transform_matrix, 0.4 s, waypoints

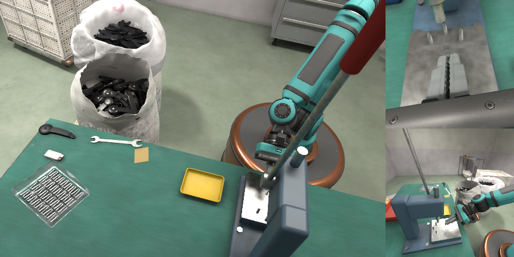R 592 -178 97, 84 2 -55, 8 -99 9, 3. Camera 1132 -366 846, -68 -8 -73, -23 97 11
matrix: 0.542 0.080 0.836 0.592 0.115 -0.993 0.020 -0.178 0.832 0.085 -0.548 0.097; gripper: 0.003

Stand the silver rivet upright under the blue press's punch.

matrix: 0.538 0.001 0.843 0.620 0.005 -1.000 -0.001 -0.168 0.843 0.005 -0.538 0.086; gripper: 0.000
